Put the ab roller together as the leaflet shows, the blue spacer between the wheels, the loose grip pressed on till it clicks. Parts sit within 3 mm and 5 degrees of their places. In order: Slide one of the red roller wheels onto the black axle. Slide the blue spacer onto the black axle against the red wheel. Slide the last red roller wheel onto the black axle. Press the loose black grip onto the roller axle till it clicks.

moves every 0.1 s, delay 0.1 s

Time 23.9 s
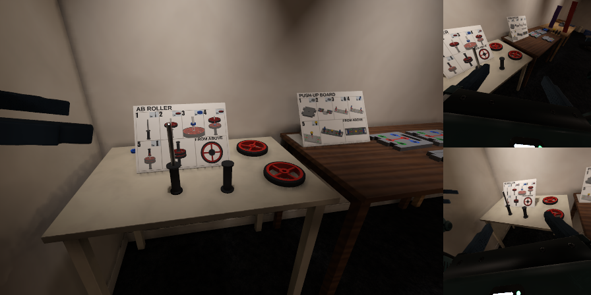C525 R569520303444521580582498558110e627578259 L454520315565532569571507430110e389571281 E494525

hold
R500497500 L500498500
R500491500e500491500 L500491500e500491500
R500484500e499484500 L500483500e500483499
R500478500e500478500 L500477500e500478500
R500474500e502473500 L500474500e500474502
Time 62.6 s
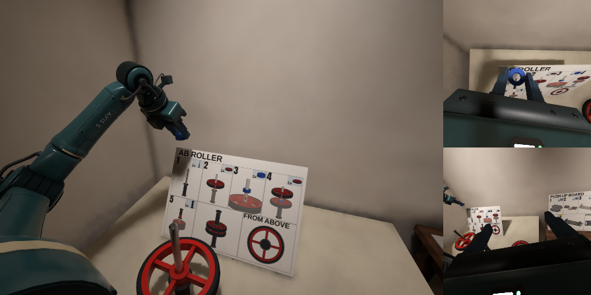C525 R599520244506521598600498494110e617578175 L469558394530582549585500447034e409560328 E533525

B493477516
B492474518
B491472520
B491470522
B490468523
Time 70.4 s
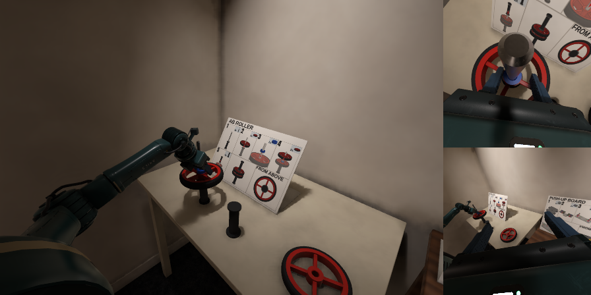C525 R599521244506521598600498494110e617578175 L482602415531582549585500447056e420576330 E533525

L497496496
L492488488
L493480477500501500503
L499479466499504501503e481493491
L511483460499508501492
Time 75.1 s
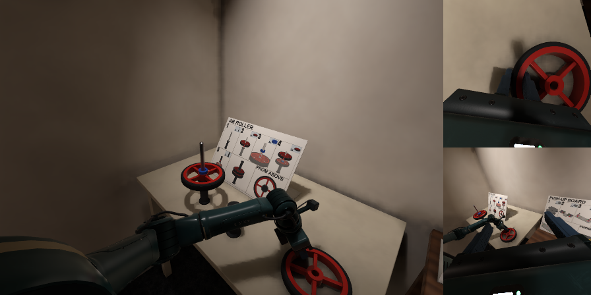C525 R599520244506521598600498494110e617578174 L561635354542591506514500401024e465593329 E533525

L495469505e499492505
L494470506499500500500e499491505
L495477505
L497485503
L498493501
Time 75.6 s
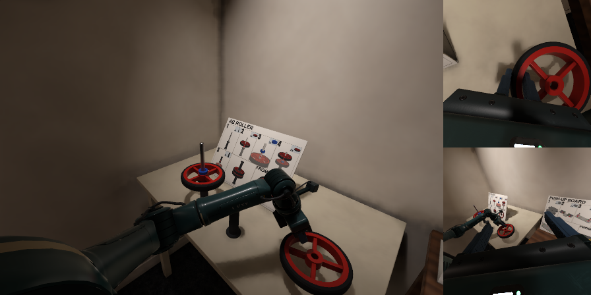C525 R599521244506521598600498494110e617579175 L558621356542591506514500401024e465588333 E533525

hold
hold
hold
L496491507499498500500
L492482516499495500500
L488474525500492500500
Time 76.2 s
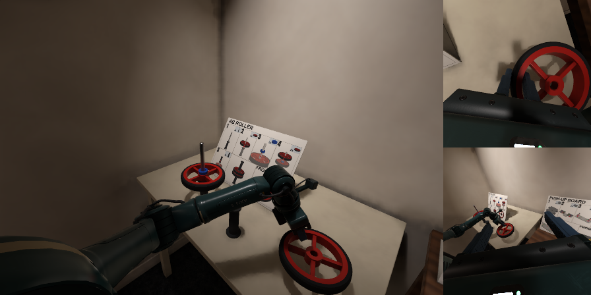C525 R599521244506521598600498494110e617578175 L557619357542591506515500401024e464587333 E533525

L485469530500491500500
L483464534499490500500
L482462535499489500500
L482462535500488500500
L482463535500488500500
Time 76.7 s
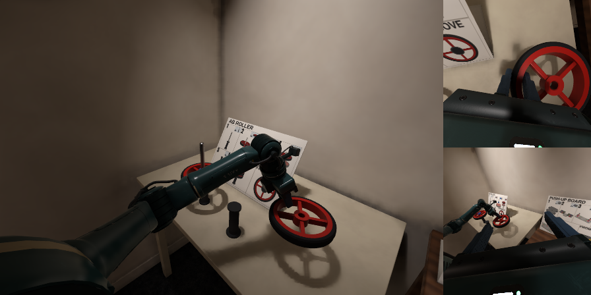C525 R599521244506521598600498494110e617578175 L548600376539591514535500406024e462575339 E533525

L481463536500489499500
L480463536500489499500
L477463534500488500500
L475464532500486500500
L471466531500485500500
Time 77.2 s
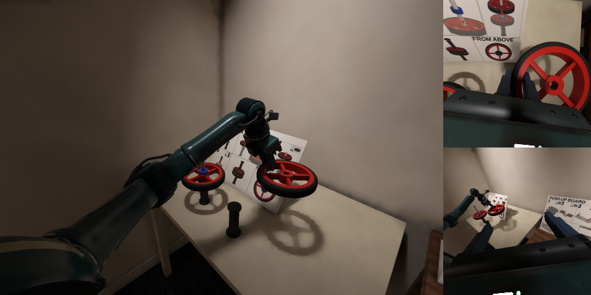C525 R599521244506521598600498494110e617578175 L536580395535591523555500416024e462561343 E533525

L468467530500485500500
L463469527500486500500
L459473524500487499500e490486502
L455478519500487499500
L452483514500488500500
